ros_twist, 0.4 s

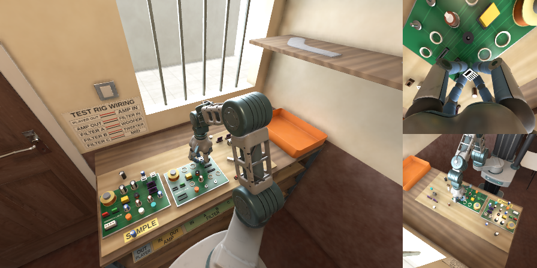R 509 -128 62, 0 -1 -100, 100 2 0, 25, tips 0 -21 158, 21 0 157, 0 23 158, -20 0 158. Base. Camera 15 124 713, 67 -35 -65, -46 -89 0

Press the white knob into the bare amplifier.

twist: {linear: {x: 0.001, y: 0.002, z: 0.026}, angular: {x: 0.00, y: 0.00, z: 0.00}}
gripper: {position: 0.034}
thumb: {thumb_x: 0.000, thumb_y: -0.007, thumb_z: -0.003}
index: {index_x: 0.006, index_y: 0.000, index_z: 0.000}
middle: {middle_x: 0.000, middle_y: 0.004, middle_z: -0.002}
ring: {ring_x: -0.009, ring_y: 0.000, ring_z: -0.002}
cmd_vel: {linear: {x: 0.000, y: 0.000}, angular: {z: 0.000}}
